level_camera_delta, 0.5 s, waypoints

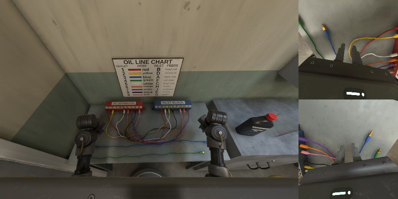R 370 687 301, 8 99 13, 48 7 -88, 21. L -328 687 272, -6 99 11, 44 -8 90, 21. Base. Head 0 50. Camera 771, 0 77 64, 100 0 0

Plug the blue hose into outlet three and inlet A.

R519524425502548502500 L438524434503445500500 B500500500
